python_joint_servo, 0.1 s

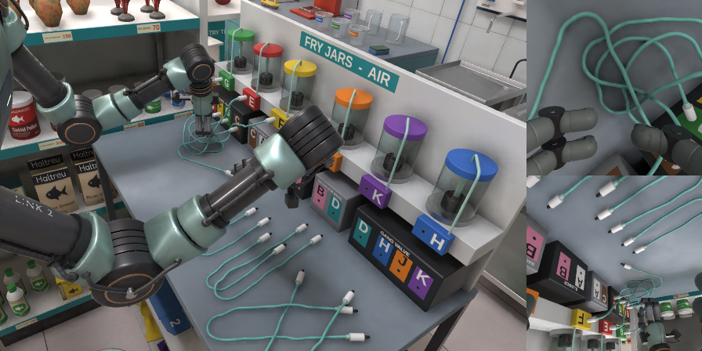R joints 32 -7 96 38 -113 -149, 556 -41 1070, 9 66 -75, -99 14 0, 126, tips 0 -75 146, 12 74 147, -12 74 147. L joints 17 14 102 -4 -109 -117, 524 378 949, 17 31 -94, 34 87 35, 24, tips 0 21 130, 12 -20 131, -12 -20 131. Torso joints 779. Base. Camera 295 -604 1516, 32 74 -59, 94 -34 7
right.servo_j([0.562, -0.129, 1.671, 0.667, -1.976, -2.593])
right.gripper.move(0.126)
right.move_thumb(0.000, -0.075, 0.146)
right.move_index(0.012, 0.074, 0.147)
right.move_middle(-0.012, 0.074, 0.147)
left.servo_j([0.303, 0.242, 1.787, -0.075, -1.897, -2.034])
left.gripper.move(0.024)
left.move_thumb(0.000, 0.021, 0.130)
left.move_index(0.012, -0.020, 0.131)
left.move_middle(-0.012, -0.020, 0.131)
torso.move(0.779)
base.move(0.000, 0.000, 0.000)

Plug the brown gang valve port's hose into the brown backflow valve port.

right.servo_j([0.563, -0.129, 1.670, 0.667, -1.975, -2.593])
left.servo_j([0.320, 0.230, 1.793, 0.035, -1.927, -2.116])
left.move_middle(-0.012, -0.020, 0.130)
